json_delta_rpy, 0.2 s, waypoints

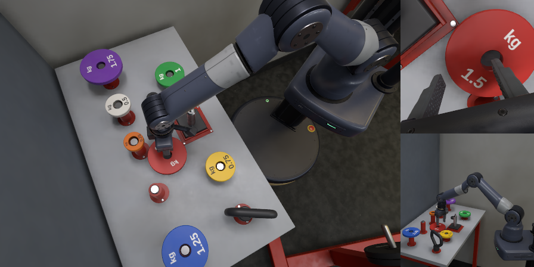R 558 -327 847, 2 -3 -100, 71 71 -1, 66. Base. Camera 693 -107 1558, -30 -19 -93, -60 80 3

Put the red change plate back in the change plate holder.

{"arm": {"position": {"x": 0.5, "y": -0.1, "z": -1.6}, "rotation": {"roll": 0.2, "pitch": 0.4, "yaw": 0.5}}, "base": {"forward": 0.3, "left": 0.0, "turn_left": 0.0}}
